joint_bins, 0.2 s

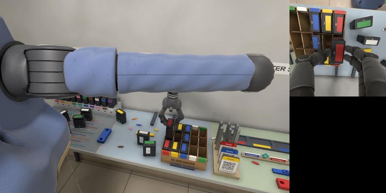R joints 66 84 -85 113 -73 -10 41, 524 -610 203, 0 0 -100, 23 97 0, 37, tips 0 -31 176, 15 29 178, -15 29 178. Torso joints 921. Base. Camera -378 -493 923, 86 4 -51, 3 -100 -1

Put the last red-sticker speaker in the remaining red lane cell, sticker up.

131 125 117 124 136 126 125 37 128 128 128 128 128 128 128 128 128 128 128 128 128
